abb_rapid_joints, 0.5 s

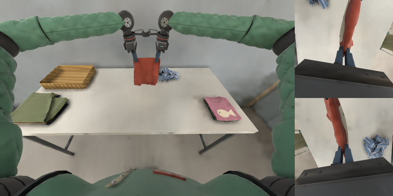R joints 101 37 -94 103 103 -81 -25, 768 -59 1102, 0 18 -98, 100 0 0, 8. L joints 101 38 -94 104 103 -82 -25, 768 79 1101, 0 -17 -99, -100 0 0, 8. Torso joints 666. Base. Head 0 48. Camera 144 2 1423, 66 0 -75, 0 -100 0
T_ROB_R: MoveAbsJ [101.4,36.9,-94.1,103.0,103.1,-81.1,-24.7], vmax, fine, tool0;
T_ROB_R: g_MoveTo 8.2;
T_ROB_L: MoveAbsJ [101.0,38.4,-93.7,103.5,102.7,-82.0,-25.4], vmax, fine, tool0;
T_ROB_L: g_MoveTo 7.6;
Set_torso [666.0];
Set_base [0.0,0.0,0.0];
Set_head [0.1,47.9];

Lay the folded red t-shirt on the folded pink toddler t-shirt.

T_ROB_R: MoveAbsJ [101.4,36.8,-94.1,102.9,103.1,-81.1,-24.8], vmax, fine, tool0;
T_ROB_R: g_MoveTo 6.8;
T_ROB_L: g_MoveTo 6.3;
Set_base [-18.0,-119.0,0.1];
Set_head [0.1,47.8];
